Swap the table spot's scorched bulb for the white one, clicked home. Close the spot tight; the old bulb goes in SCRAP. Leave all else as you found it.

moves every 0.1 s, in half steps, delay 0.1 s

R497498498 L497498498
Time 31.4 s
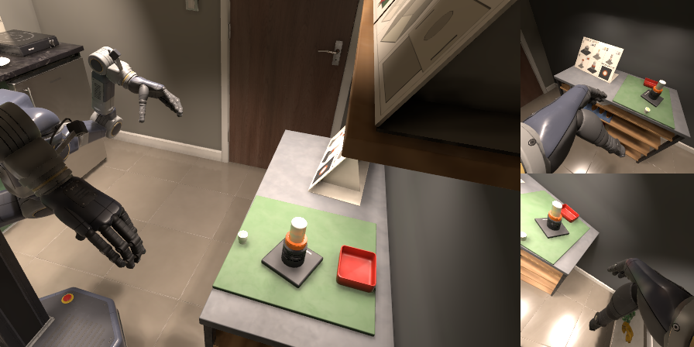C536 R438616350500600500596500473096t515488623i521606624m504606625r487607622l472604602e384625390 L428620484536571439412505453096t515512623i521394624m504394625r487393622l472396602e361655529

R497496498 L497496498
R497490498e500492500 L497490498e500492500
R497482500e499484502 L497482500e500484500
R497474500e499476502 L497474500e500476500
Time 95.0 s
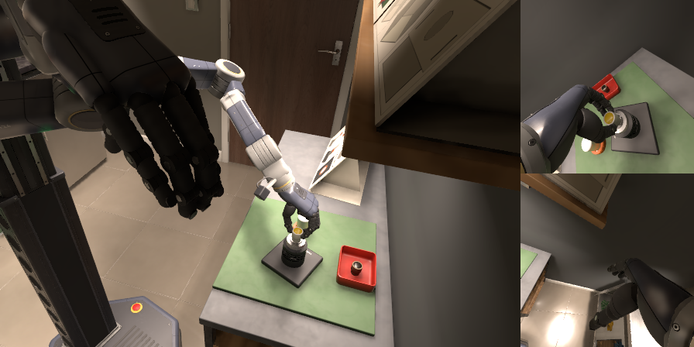C536 R478544310500600500585500447096t515488623i521606624m504606625r487607622l472604602e438552364 L533659405500600500404500529021t514473625i523437626m506437625r490457556l478458551e476589483

hold
hold
L497498500501498498500t502486497i499508498m500505498
Lt501495499i500503499m500502499
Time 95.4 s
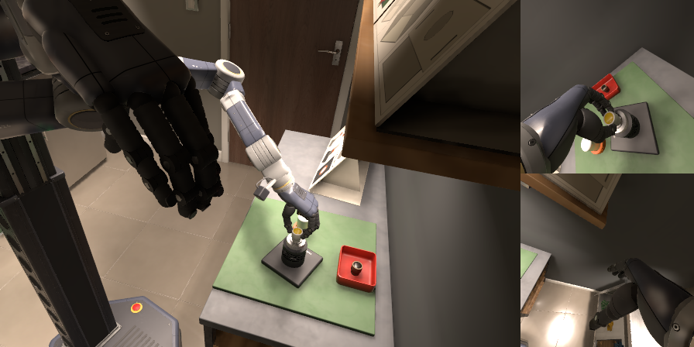C536 R478544310500600500585500447096t515488623i521606624m504606625r487607622l472604602e438552364 L533659405500600500404500529021t514473625i523437626m506437625r490457556l478458551e476589483

Lt500501500i500499500m500499500
Lt500502500i500498500m500498500
L498492499t500503500i499497500m500497500
L496484499499502502500t500504500i500496500m500496500
L494474501t500504500i500493500m500494500r500502504l500502503e505480504
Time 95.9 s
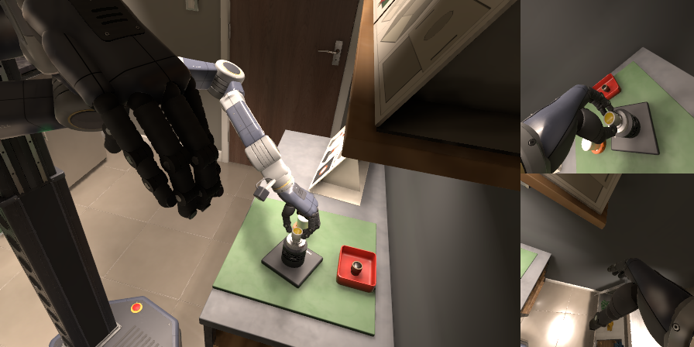C536 R478544310500600500585500447096t515488623i521606624m504606625r487607622l472604602e438552364 L533658405501600500404501528026t514476625i524434626m506435625r490457556l478458551e476589483

L490472503500500500500t501502500r500501503l500501503e503480505
L477480507t501500500r500502507l501502505e494492511
L466492511r500500504l501501503e486498517
L468504508m501499500r500500502l501502503
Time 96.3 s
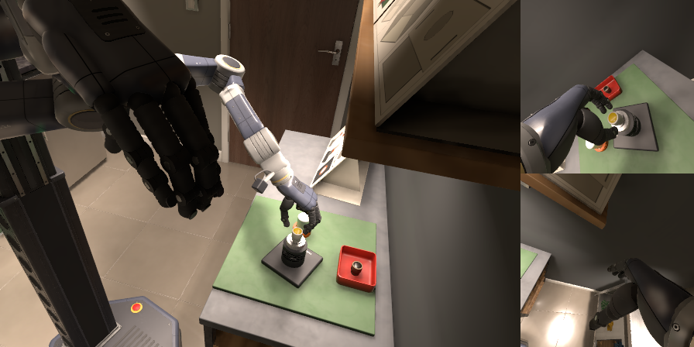C536 R478544310500600500585500447096t515488623i521606624m504606625r487607622l472604602e438552364 L530654406500600500404500529036t515479625i524428626m506429625r490459561l478460555e475586487

L481512505i500501500r500500502l501501503
L489518501
L494520501r500500502
L494528501r500500502l500500501
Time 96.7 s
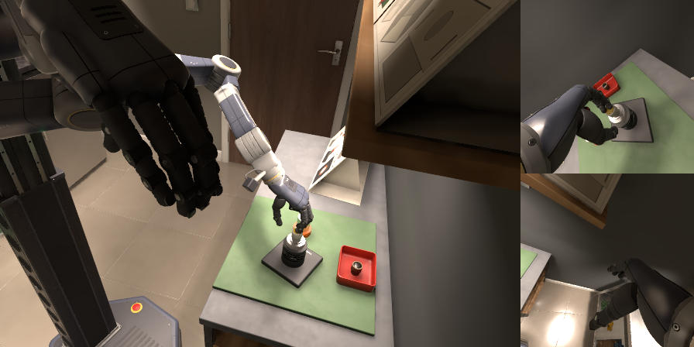C536 R478544310500600500585500447096t515488623i521606624m504606625r487607622l472604602e438552364 L526655406502600499404502529035t515479625i524428626m507428625r490459564l479461558e473588487

L496534502i500500499
L493536502m500499501r500501501
L493536502
L493536502i501499501
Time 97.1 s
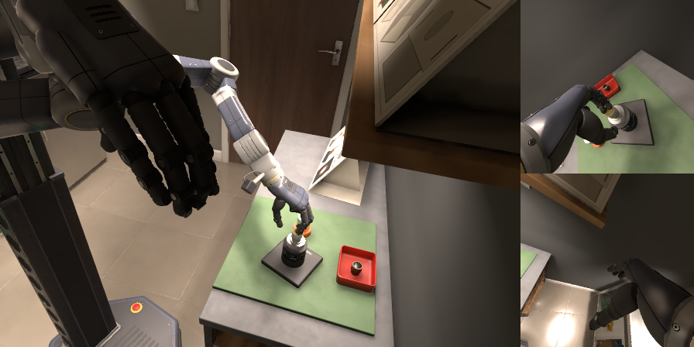C536 R477544310500600500585500447096t515488623i521606624m504606625r487607622l472604602e438552364 L527656406504600498404505529034t515479625i523429624m506430623r490459566l479461559e473590487

Li501499502m500497503
Li501498503
Li501497503m500495504
L489534504m500494504
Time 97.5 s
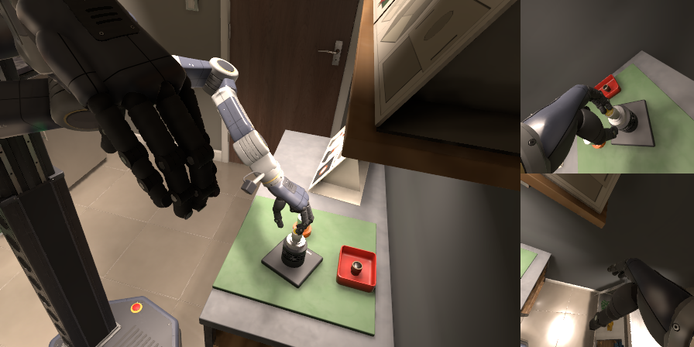C536 R477544310500600500585500447096t515488623i521606624m504606625r487607622l472604602e438552364 L527656406505600498404505529033t515479625i523430625m506431624r490460566l479461559e473590487

L489528504i501496502
L492518504i501496502m500494503
L499502502
L506490499e516478492
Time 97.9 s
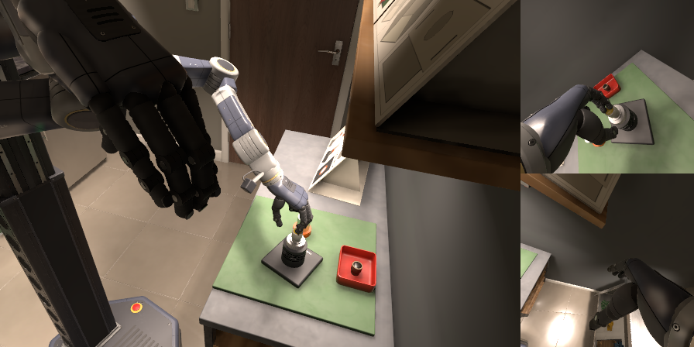C536 R478544310500600500585500447096t515488623i521606624m504606625r487607622l472604602e438552364 L527655406502600499404503529036t515479625i524427627m506428626r490460566l479461559e473589487

L521488493i501498500m500495502e522478484
L530494488i500501499m500499500e522490479
L520512490i499502498m500503498e515502481
L504526495t500495500i499511499m500510498
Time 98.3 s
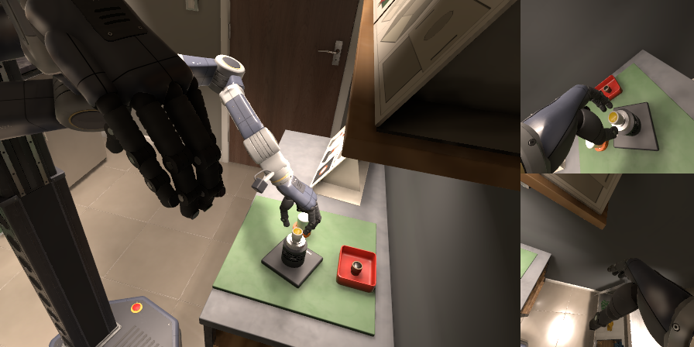C536 R478544310500600500585500447096t515488623i521606624m504606625r487607622l472604602e438552364 L532655405500600500404500529037t515478625i524427626m506425627r490460566l479461559e477586484

L498524499t500494500i500507500
L498516499i500506500m500507499
L497510500500498500500t500495500i500501500m500506500
Lt500499499i500503499m500501499
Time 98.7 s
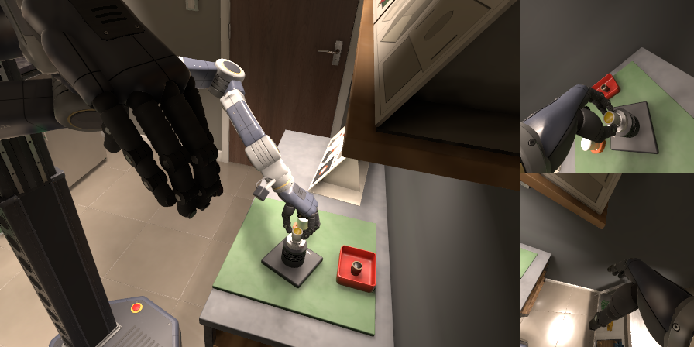C536 R478544310500600500585500447096t515488623i521606624m504606625r487607622l472604602e438552364 L532659405500600500404500529024t515474625i524434626m506434626r490460566l479461559e477589484

Lt501492497i499506498m500504498r500500499
Lt501484495i498510497m500507496r500500497l500499498
Lt502480494i498512497m499510496l501500497
Lr500500497l501499497
Lr500500497l501499498
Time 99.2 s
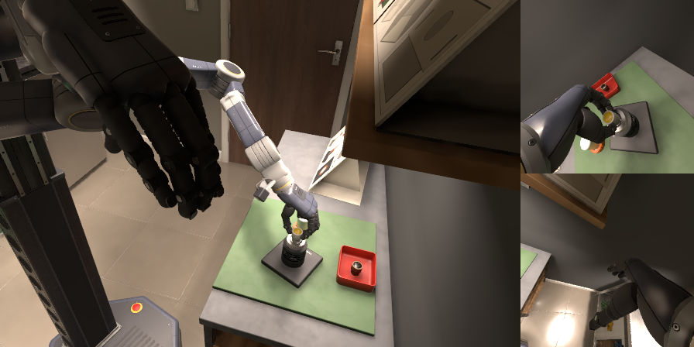C536 R478544310499600500585500447096t515488623i521606624m504606625r487607622l472604602e438552364 L532660405500600500404500528021t515471624i524435626m506435625r490460563l479461557e476589483

Lm500509497r500500497l500500498
L497496500r500500497l500500498
L497492500
L497490500r500499497l500499498
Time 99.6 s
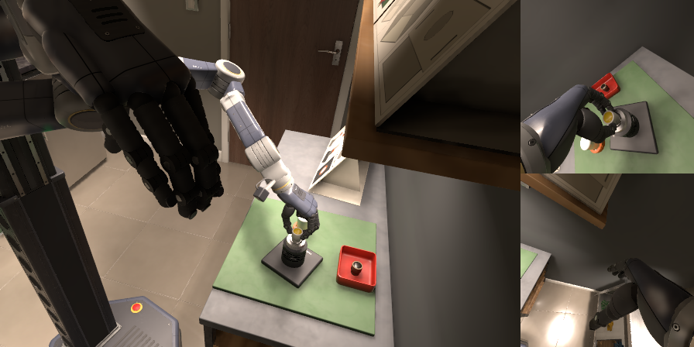C536 R478544310500600500585500447096t515488623i521606624m504606625r487607622l472604602e438552364 L532659405500600500404500528021t515471624i524435626m506435625r490460560l479461554e476589483

L497490500
hold
Lt501482494r500499499l500499499
hold
Lt501486496i499509497m500506497
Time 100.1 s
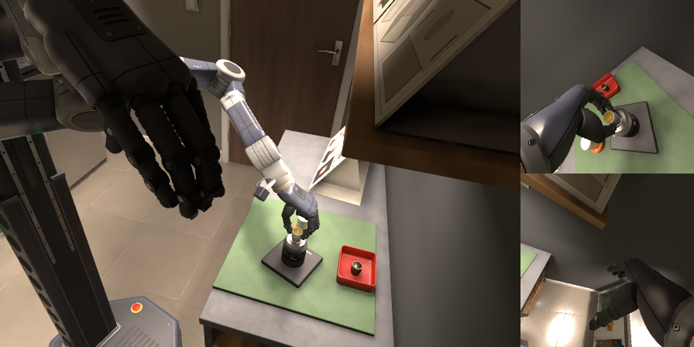C536 R478544310499600500585500447096t515488623i521606624m504606625r487607622l472604602e438552364 L532659405500600500404500528021t515472624i524435626m506435625r490458557l478459552e476589484

L496494499t500495499i499503499m500502499
L497498498t500501500i500499500m500499500r500501500l500501501
Lt500502500i500498500m500498500
Lt500503500i500497500m500497500
Lt500504500i500496500m500496500
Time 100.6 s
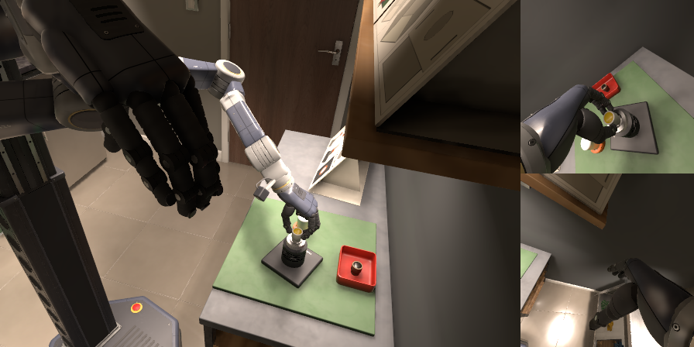C536 R478544310500600500585500447096t515488623i521606624m504606625r487607622l472604602e438552364 L532659405500600500404500528026t515474624i524433626m506433625r490459557l478460552e476589483

L497500500t500511500i500488500m500489500r500500503l500500502
L497492500t500509500r500501504
L497480500i499493499r499499505l501501505
L496462499r500500505
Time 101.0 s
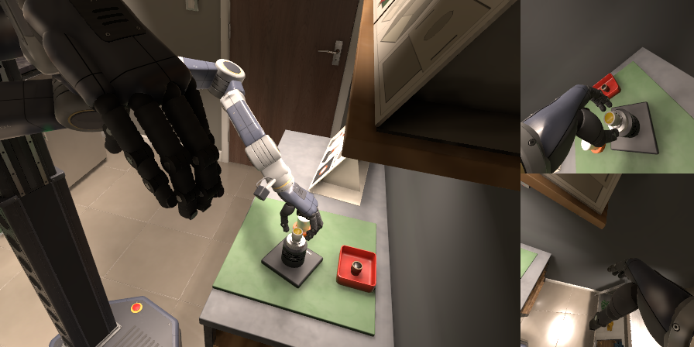C536 R478544310499600500585500447096t515488623i521606624m504606625r487607622l472604602e438552364 L532657405500600500404500528047t515484624i524422626m506422625r490460561l478460555e477588484

L495450503t500503500i500498500m500498500r500500504l501501504e504470508
L499452517493498499500t500511500i500490500m500490500r500501503l500500502e491472521
L504464537486494502500t500511500i500490500m500489500
L511486564473488505500r500500501l500500501
